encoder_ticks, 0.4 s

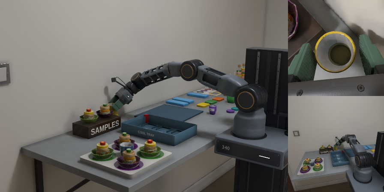R joints 91 67 46 54 51 94, 172 -705 89, 63 -42 -66, -56 -83 0, 68. Torso joints 511. Base. Camera 1643 626 609, -77 -59 -23, -61 79 1
3078,2806,2568,2667,2626,3113,68,511,0,0,2048

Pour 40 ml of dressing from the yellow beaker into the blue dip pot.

3078,2629,2722,2652,2639,3136,94,511,0,0,2048
